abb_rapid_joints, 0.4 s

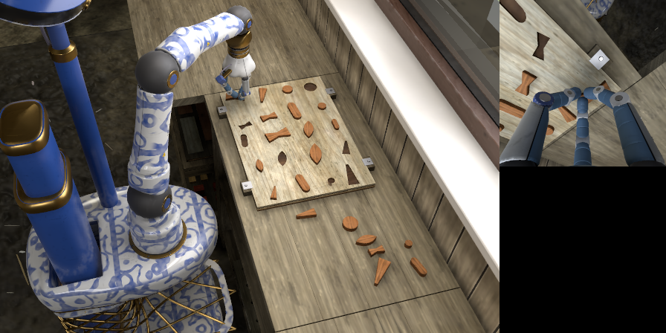R joints -50 12 -7 93 2 75 -61, 366 297 857, 0 0 -100, -23 97 0, 5, tips 0 -11 146, 10 5 145, -9 5 145. Torso joints 273. Base. Camera 90 -921 1943, 16 64 -75, 97 -25 0
MoveAbsJ [-49.6,11.9,-6.6,92.8,1.7,75.4,-60.5], vmax, fine, tool0;
g_MoveTo 5.4;
Set_thumb [0.0,-11.5,145.6];
Set_index [9.6,5.0,144.9];
Set_middle [-8.6,4.8,145.3];
Set_torso [272.5];
Set_base [0.0,0.0,0.0];

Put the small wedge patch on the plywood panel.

MoveAbsJ [-42.4,4.6,-10.9,101.5,1.2,74.1,-64.4], vmax, fine, tool0;
g_MoveTo 29.0;
Set_thumb [0.0,-22.8,146.4];
Set_index [19.6,11.0,147.0];
Set_middle [-19.3,11.2,146.6];
Set_base [0.2,-0.1,0.0];
